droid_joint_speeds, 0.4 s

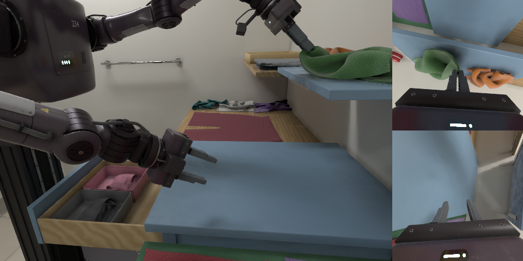R joints 77 73 -116 119 8 -19 -14, 531 -178 245, 75 44 -50, 43 25 87, 44. L joints 101 0 -77 39 -67 -25 -56, 771 -4 502, 69 -9 -72, -1 99 -14, 4. Torso joints 723. Base. Camera 586 -658 510, -14 93 -33, 99 14 -4

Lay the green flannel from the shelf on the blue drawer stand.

[0.00, 0.00, 0.00, 0.00, 0.00, 0.00, 0.00, 0.60, 0.02, 0.11, 0.28, 0.37, -0.47, -0.21, 0.89, 0.98, 0.000, 0.000, 0.000, 0.000]
